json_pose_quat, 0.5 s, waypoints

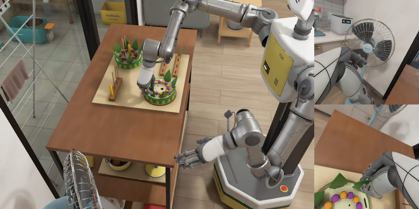R 681 -123 110, -20 -25 -95, 64 70 -31, 3, tips 17 42 134, 26 60 136, 7 61 135, -10 43 70. L 600 341 228, 50 -53 -68, -78 -62 -9, 104, tips 9 10 133, 25 -112 135, 7 -113 135, -11 -113 131. Camera 793 961 1155, -9 -68 -73, -99 16 -3
{"right": {"position": [0.681, -0.123, 0.110], "rotation": [0.048, -0.357, -0.921, 0.152], "gripper": 0.003, "thumb": [0.017, 0.042, 0.134], "index": [0.026, 0.060, 0.136], "middle": [0.007, 0.061, 0.135], "ring": [-0.010, 0.043, 0.070]}, "left": {"position": [0.600, 0.341, 0.228], "rotation": [0.136, 0.817, -0.415, 0.376], "gripper": 0.104, "thumb": [0.009, 0.010, 0.133], "index": [0.025, -0.112, 0.135], "middle": [0.007, -0.113, 0.135], "ring": [-0.011, -0.113, 0.131]}}

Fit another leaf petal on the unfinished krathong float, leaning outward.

{"right": {"position": [0.680, -0.123, 0.105], "gripper": 0.000, "thumb": [0.017, 0.044, 0.134], "index": [0.026, 0.058, 0.135], "middle": [0.007, 0.060, 0.135]}, "left": {"position": [0.600, 0.342, 0.228]}}
